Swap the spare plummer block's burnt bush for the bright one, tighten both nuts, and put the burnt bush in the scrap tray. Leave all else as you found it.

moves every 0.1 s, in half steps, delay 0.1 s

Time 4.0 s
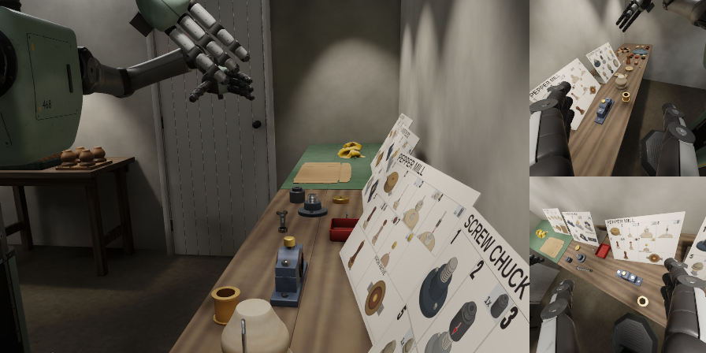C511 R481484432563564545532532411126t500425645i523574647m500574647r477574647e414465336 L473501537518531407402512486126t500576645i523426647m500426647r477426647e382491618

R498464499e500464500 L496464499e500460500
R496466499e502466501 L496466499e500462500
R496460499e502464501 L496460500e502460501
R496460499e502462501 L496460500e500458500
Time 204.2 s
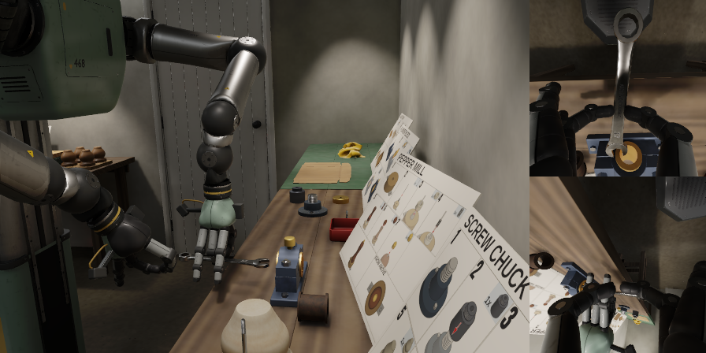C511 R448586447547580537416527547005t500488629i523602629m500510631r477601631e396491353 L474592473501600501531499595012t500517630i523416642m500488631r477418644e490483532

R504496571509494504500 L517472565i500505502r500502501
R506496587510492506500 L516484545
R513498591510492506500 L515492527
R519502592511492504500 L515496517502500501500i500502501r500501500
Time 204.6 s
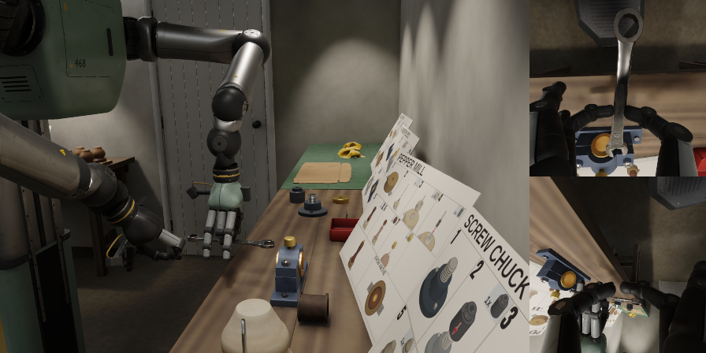C511 R450585466541578546413520544005t500488629i523602629m500510631r477601631e410499360 L479587486500600501531499595012t500517630i523421644m500488631r477420645e493477546

R523506589511494504500e579532551 L513498510
R524508585510494506500 L514500508
R522506569509494506500 L515502506m500513492r500501500
R517504550506496502500 L513502505
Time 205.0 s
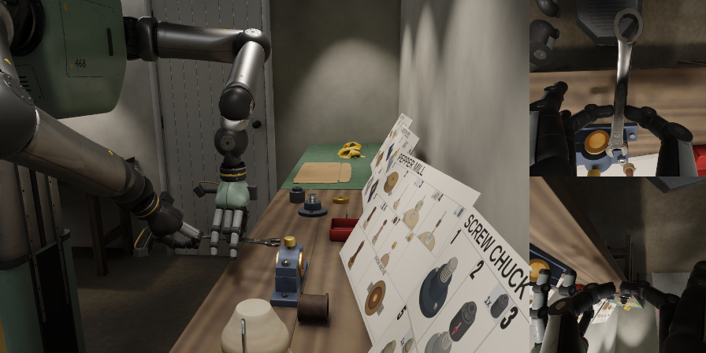C511 R455587483536576554410513541005t500488629i523602629m500510631r477601631e425505370 L482587487500600502531498595012t500517630i523422645m500488631r477422645e493476547

R509502527 L507500503
R501500509
hold
hold
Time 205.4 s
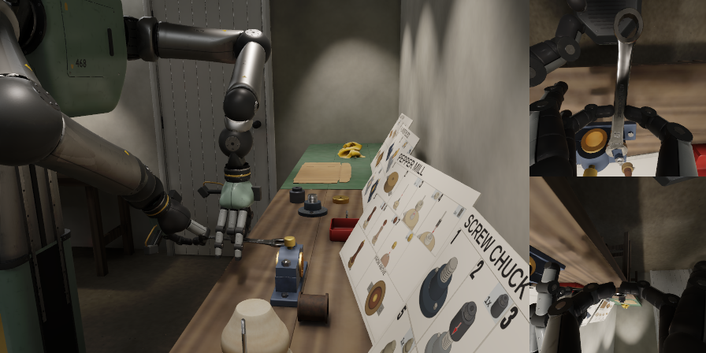C511 R456587486535576555410513541005t500488629i523602629m500510631r477601631e427507373 L483587487500600502531498595012t500517630i523422645m500488631r477422645e493476548

L499498502
hold
R499500502 L499498502
R504502501502498501500 L504498500498500499500
R510504502 L512500498496498500500
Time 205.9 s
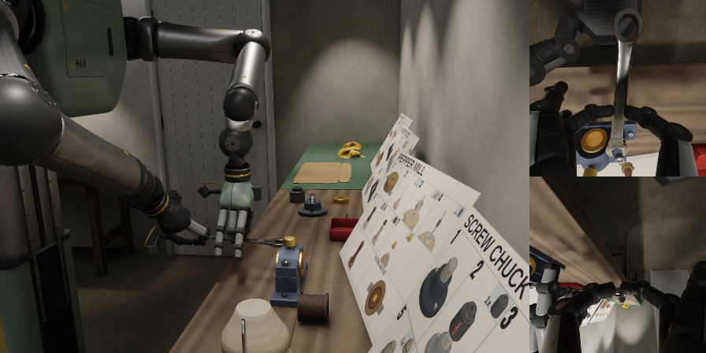C511 R456587486535576555410513541005t500488629i523602629m500510631r477601631e427507373 L484588487500600502531498595012t500517630i523422645m500488631r477422645e493476548

R514502503 L513502499
R517502507 L513502501
R517502507 L510500502
R515500506 L510498502
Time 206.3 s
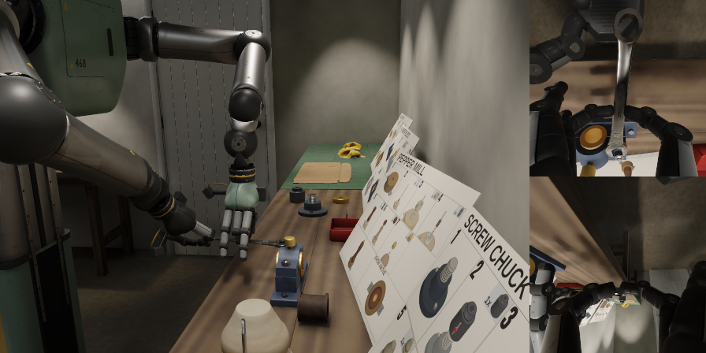C511 R459588487535575556409512540005t500488629i523602629m500510631r477601631e428507374 L486588487499600500530500595012t500517630i523422645m500488631r477422645e493477549

R515498506 L511498500
R517500507 L513498501
R517500507 L510498502
R517498505 L510498502
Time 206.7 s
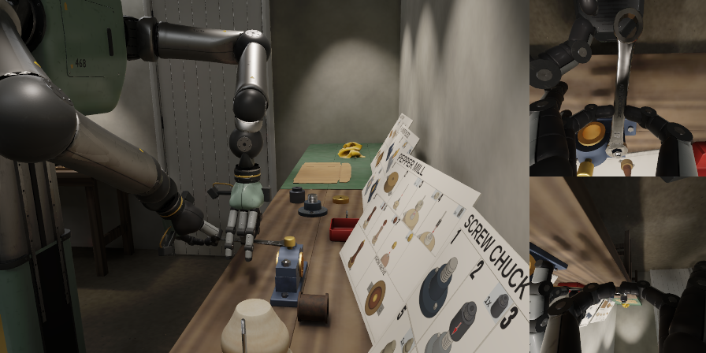C511 R463588488535575556409512540005t500488629i523602629m500510631r477601631e431506375 L489588487499600500530500595012t500517630i523422645m500488631r477422645e493477549

R516498504 L508498501
R511498504e514494508 L504498500
R507498505 L502498501
hold
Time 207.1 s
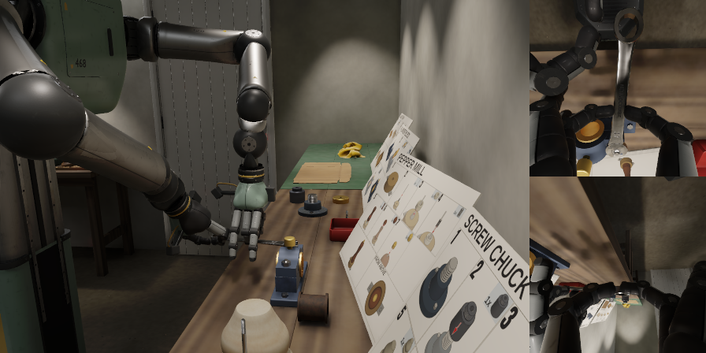C511 R467588489535575556409512540005t500488629i523602629m500510631r477601631e433506377 L491588487499600500531500595012t500517630i523422645m500488631r477422645e493477549

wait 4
L500498500
hold
hold
R500500526500510500500 L503498508500510500500
